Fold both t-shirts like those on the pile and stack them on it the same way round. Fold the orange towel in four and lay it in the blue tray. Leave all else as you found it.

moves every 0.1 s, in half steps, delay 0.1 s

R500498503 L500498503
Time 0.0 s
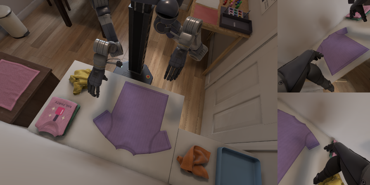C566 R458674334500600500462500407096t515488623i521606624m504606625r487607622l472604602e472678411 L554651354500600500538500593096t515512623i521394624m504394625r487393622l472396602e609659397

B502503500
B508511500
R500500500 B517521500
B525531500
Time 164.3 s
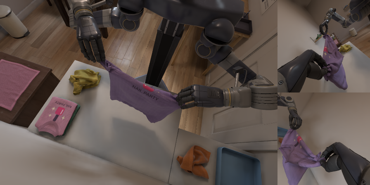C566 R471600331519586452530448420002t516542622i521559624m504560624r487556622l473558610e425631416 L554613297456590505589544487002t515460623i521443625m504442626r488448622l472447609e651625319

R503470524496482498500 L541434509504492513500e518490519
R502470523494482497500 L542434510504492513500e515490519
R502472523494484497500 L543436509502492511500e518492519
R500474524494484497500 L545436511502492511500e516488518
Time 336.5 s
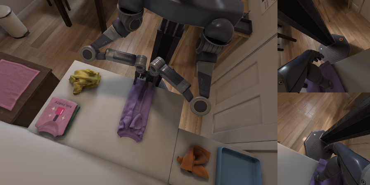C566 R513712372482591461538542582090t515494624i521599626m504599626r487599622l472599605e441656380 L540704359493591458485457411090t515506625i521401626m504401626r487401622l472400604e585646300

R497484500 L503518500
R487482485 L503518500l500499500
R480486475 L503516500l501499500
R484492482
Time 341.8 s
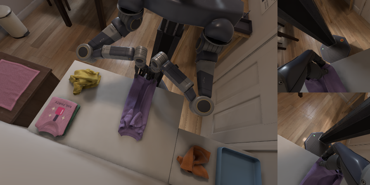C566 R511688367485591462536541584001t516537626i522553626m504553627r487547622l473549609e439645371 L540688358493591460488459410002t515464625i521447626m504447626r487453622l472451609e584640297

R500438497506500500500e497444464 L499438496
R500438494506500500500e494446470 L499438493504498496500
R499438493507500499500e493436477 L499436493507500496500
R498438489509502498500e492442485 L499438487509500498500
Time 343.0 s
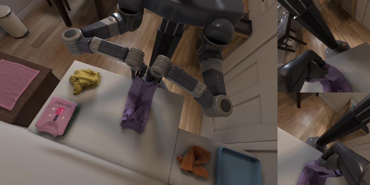C566 R505664347490597477538525589001t516537626i522553626m504553627r487547622l473549609e435617364 L535664337497597476488475404002t515463625i521447626m504446626r487453622l472451609e595628293

R483504443e506472489 L484504441e517476495
R483506443501500499500e509490486 L484506444503500500500e507490499
R484510444501500499500e511504485 L485510446e506502500
R485516446501500499500e514508482 L485516446503500500500e501508501
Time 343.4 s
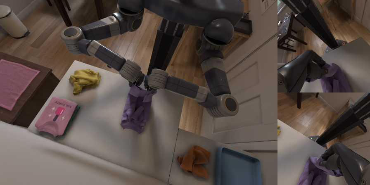C566 R501666334491598480538522590001t516537626i522553626m504553627r487547622l473549609e437614362 L531666324497597478488478403002t515463625i521447626m504446626r487453622l472451609e597625293

R487520447501500499500e515510481 L485520446e499508501
R490516460 L488516460e497502500
R495508483 L495508483
L500500500500500500500
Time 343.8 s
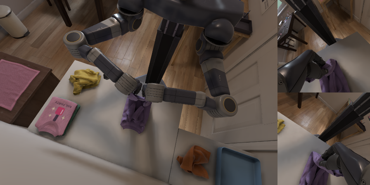C566 R499669325492598481538521590001t516537626i522553626m504553627r487547622l473549609e440616359 L529669315497598479487479403002t515463625i521447626m504446626r487453622l472451609e597626293

hold
hold
hold
hold
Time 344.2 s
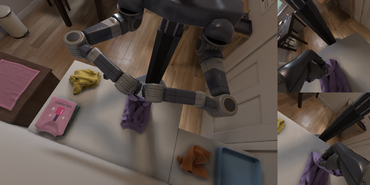C566 R499669325492598481538521590001t516537626i522553626m504553627r487547622l473549609e439616359 L529669316497598480487479403002t515463625i521447626m504446626r487453622l472451609e597626293

hold
hold
R496508484503500500500 L496510484501500499500
R493518466506500497500 L493520466504500499500
R491524457506500497500 L491524457507500499500
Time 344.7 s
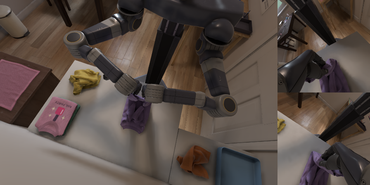C566 R498670323492598482539520590001t516537626i522553626m504553627r487547622l473549609e441617357 L528671313498598480487480403002t515463625i521447626m504446626r487453622l472451609e596627293

R489526458506500497500 L491524457506500500500
R490526463504500499500e522508477 L492526461506500500500
R492526464504500499500e524504476 L492526464504500499500
R490526463504500499500 L492526464504500499500e482502501
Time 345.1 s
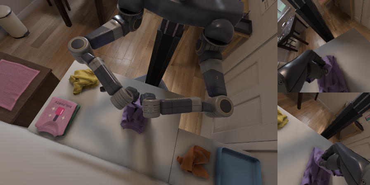C566 R496676314494599487539515591001t516537626i522553626m504553627r487547622l473549609e446620352 L526676304498599486488486402002t515463625i521447626m504446627r487453622l472451609e594630293

R490528463506500497500 L490528463506500500500
R490528463 L490528463506500500500
R490530466503500497500 L492530464504500499500
R492530467504500499500 L492530464504500499500
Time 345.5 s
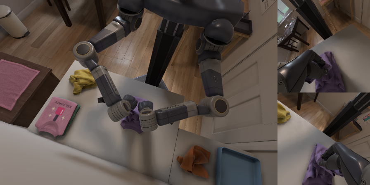C566 R494683305496599490539510591001t516537626i522553626m504553627r487547622l473549609e452623348 L524683296499600490487490401002t515463625i521447626m504446627r487453622l472451609e590631294

R492532467504500499500 L492532467504500499500
R492532467503500497500 L492532467503500500500
R492532467503500497500 L492532467503500500500
R493534469504500499500 L491534470506500500500
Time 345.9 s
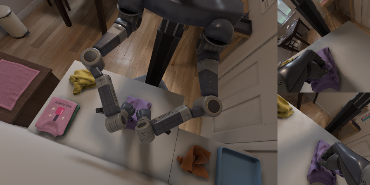C566 R492690297498600494539506592001t516537626i522553626m504553627r487547622l473549609e460626342 L522690288499600494487494401002t515463625i521447626m504446627r487453622l472451609e583633295

R493536471506500497500 L493536471507500499500
R493536474506500497500 L494534473506500500500
R495534477504500499500 L495532477504500499500
R496522487503500500500 L498522486
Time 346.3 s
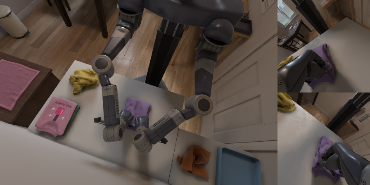C566 R490698291500600499539501592001t516537626i522553626m504553627r487547622l473549609e475630337 L520698281500600499487499401002t515463625i521447626m504446627r487453622l472451609e573635298

L499508496500500500500
hold
hold
hold
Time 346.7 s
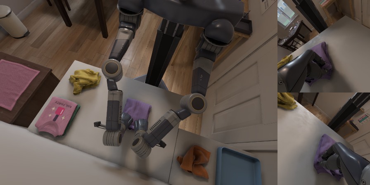C566 R490700289500600500539500592001t516537626i522553626m504553627r487547622l473549609e479631336 L520700280500600500487500401002t515463625i521447626m504446627r487453622l472451609e571635299

hold
hold
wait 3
R497500500494500503500r501500500 L500500497496500501500t501484495i499510497
R494500497490500504500t500514496i499493498m500496498r500502500l499502500 L499498490489500502500t501489497i500506498m500503498r500497500l500497500
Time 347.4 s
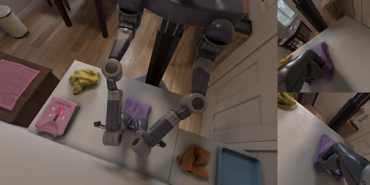C566 R490700289499600500539501592001t516537626i522553626m504553627r487547622l473549609e477631336 L520700280500600499487499401002t515463625i521447626m504446627r487453622l472451609e572635298

R493500495488500505500t500500498i499504499m500506498r500510500l498511501 L498498489486500502500t500501499i500495500m500494499r500488500l501491500
R495498494486500505500t499503498i499501499m500501498r500507500l499506500 L499498490486500502500t500499499m500498499r500492500l500494500e510486493
R496498490486500505500t499494498i499509498m500508499r501509500l500509500 L498498489486500502500t500508499i500489499m500490499r500486500l500490500e506488495
R495498486487500506500t500498499i500505499m500503500r500504500l501504499 L498498486486500502500t500503499i500495498m500497499r500497499l500494500
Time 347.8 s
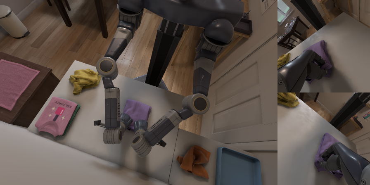C566 R488701287496599490539511591004t515537625i521556626m504556625r487555622l472557610e471629338 L519700276498599489487489401006t515464625i521442626m504442626r487443622l473444609e575633297

R496500484487500506500t500489499i500512499m500511500r500511500l500508500 L496500484486500502500t500510500i500491499m500491500r501492499l500491500
R496498487488500505500i500509500m500509500l499511500e494488503 L496500484486500502500m500493500r500493500l501492500
R496496490488500505500t500493500r500508500l500509500 L496496487486500502500r500493500l500492500
R498492491487500504500t500496501r500505500l501506500 L498492491487500501500t500503500i500498500r500496500l500494500
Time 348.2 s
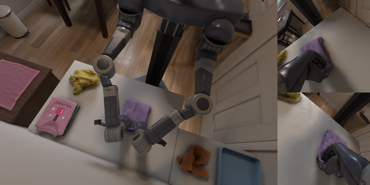C566 R487701283491598481538521590026t515527624i521568625m504568625r487566622l472568609e469627338 L518700272497598479488479403026t515474624i521432625m504432625r487433622l473433609e576632296

R497480494488500505500 L499478496489500502500
R499462499490500504500t500497500i500503500m500503500r500503500l500503500 L500462500490500501500t500503500i500497500m500497500r500497500l500497500
R504442507490500504500 L502444509489500502500
R502434523488500505500t500497500i500503501m500503500r500503500l500503500 L505436520489500502500t500504500i500496500m500496500r500496500l500497500e529466487
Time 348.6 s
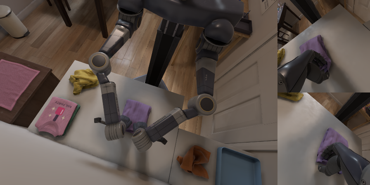C566 R487695281488596473538529588032t515523625i521570625m504571625r487571622l473573609e462623341 L518694271496595470488470405032t515476624i521430625m504430625r487429622l473427609e581629295

R491448546493504504500t500496500i500503501m500503500r500504500l500504500 L508454533496502501500t500505500i500496500m500496500r500496500l500496500
R480468567497508500500t500496500i500504500m500504500r500504500l500504500e434482544 L508478541504502499500l500496500
R474480575500508500500t500495500i500505500m500505500r500505500l500505500e435486551 L504492543509502498500t500506500i500495500m500495500r500495500l500494500
R474484578500506500500t500497500i500503500m500503500r500503500l500503500e439490555 L504494540511502498500t500503500l500496500
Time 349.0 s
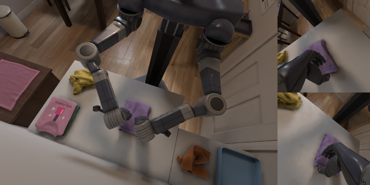C566 R484685291485594468540535585041t514519624i521575625m504575625r487575622l473577609e447618351 L519686277495595469487468406041t515481624i521425625m504425625r487425622l473423610e585625293

R479486578501506499500t501495500i500505500m500505500r500505500l500505500e447492554 L503496538511502498500t500507500i500493500m500493500r500493500l500494500
R484486580501508499500t501497500i500503500m500503500r500503500l500503500 L501496537510504499500t500503500i500497500m500497500r500497500l500497500
R488490582503508500500t500494500i500506500m500506500r500506500l500506500 L500496535510504499500t500507500i500493500m500493500r500493500l500494500
R489492580500508500500t500497500i500503500m500503500r500503500l500503500 L500496533509502498500t500503500i500497500m500497500r500497500l500497500
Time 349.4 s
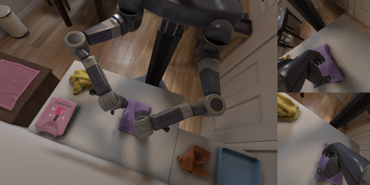C566 R479682308484594470545535583051t515514624i521580626m504580625r487580622l473583610e436616364 L519685286496597477484476404053t515487624i521419625m504419625r487419622l473416610e586628293

R492498580500508500500t500494500i500505500m500505500r500506500l500504500e465498559 L497500530509502498500t500508500i500492500m500492500r500492500l501496499
R493500582500508500500t500496500i500503500r500503500e471492557 L495500527510504499500t500503500i500497500m501497500r500497500l500497499
R499500582500508500500t500495500i500505500m500505500r500505499 L493500525510504499500t500508500i500492500m501492500r500492500l500492498
R500502584499506501500l500503499 L493502522511504498500t500504500i500497500m500497500r500497500l500498500
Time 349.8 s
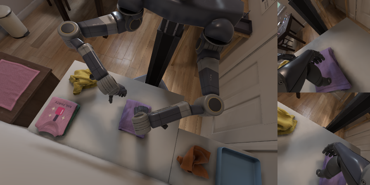C566 R477682326482594470549535580062t515508625i521585626m504586625r487586622l473588609e428616378 L518686292497599484482483403067t515494624i521412625m504412625r487412622l473410609e583629294

R502502582499506501500t500496500i500504500m500504500r500504500l500505499 L492502521511506498500t500509500i500492500m500492500r500492500l500494498
R505502582500506500500t500496500i500504500m500504500r500504500l500505498e485496557 L489504521510506496500t500504500i500496500m500496500r500496500
R506504581500506500500t500496500i500504500m500504500r500504500l500503499 L488506519510506496500t500508500i500492500m500492500r500492500l499493497
R509506581499508501500t500495500i500504500m500504500r500504500l499504499 L488506519510506499500t501504500i500496500m500496500r500495500
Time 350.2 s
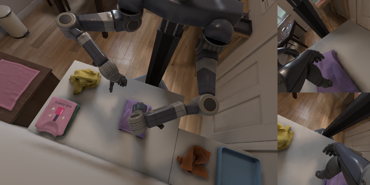C566 R477682344480593470553537577072t515504625i521591626m504591625r487591622l473591608e424615392 L515686297499600492478492403083t514502625i521404625m504404625r487404622l473404606e578631295

R512508581500508503500 L486508518510506499500t501507499i500496500m500492500r500492500l500494497
R512508576500506500500e495498554 L487508515510504499500i500496499m500495500l500496498e468502510
R509504546l500502499e498496534 L493506507507502499500e478494506
R505500514e500500508 L500502503e489498502
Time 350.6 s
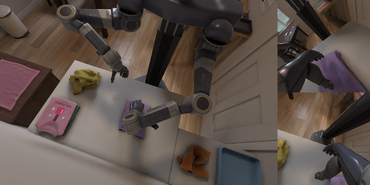C566 R478684360478593470556537574079t515499625i521594626m504594625r487594622l472594608e422615404 L512688300500600500474500403096t515510624i521397625m504396625r487395622l472397603e573631297

R501500501501500501500
hold
hold
hold
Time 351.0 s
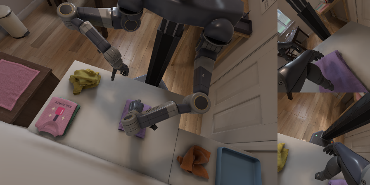C566 R479684361477593470556537574080t515499625i521594626m504594625r487594622l473593608e422615403 L512688300500600500474500403096t515510624i521396625m504396625r487395622l472397603e573632297

hold
R503500500 L503498500
R503500497
hold
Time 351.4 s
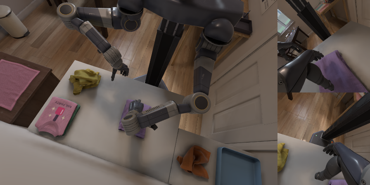C566 R479684361477593470556537574080t515499625i521594626m504594625r487594622l473593608e422615403 L512688300500600500474500403096t515510624i521396625m504396625r487395622l472397603e573632297

L503498500
hold
hold
L499520499
L496542496
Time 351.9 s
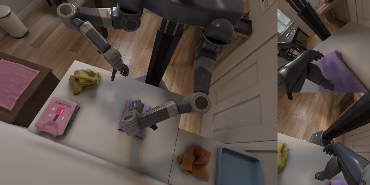C566 R479684361477593470556537574080t515499625i521594626m504594625r487594622l473593608e422615403 L512690300500600500474500403096t515510624i521396625m504396625r487395622l472397603e573632297

L496550496
L496546496
L497538497
L500530500
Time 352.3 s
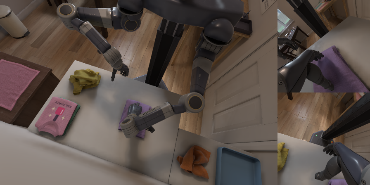C566 R479684360477593470556537574080t515499625i521594626m504594625r487594622l473593608e422615403 L511700298500600500474500403096t515510624i521396625m504396625r487395622l472397603e569636300

L503524500
L503520503
L503516503
L503512500
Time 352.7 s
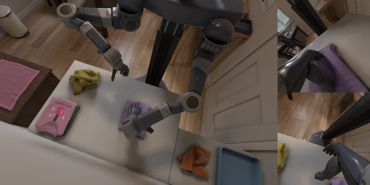C566 R479684360477593470556537574080t515499625i521594626m504594625r487594622l473593608e422615403 L511705299500600500474500404096t515510624i521396624m504396625r487395622l472397603e568639301

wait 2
Lr500501500
hold
L501500501499498499500i499500500
L501500504499486499500r501501500e510498496
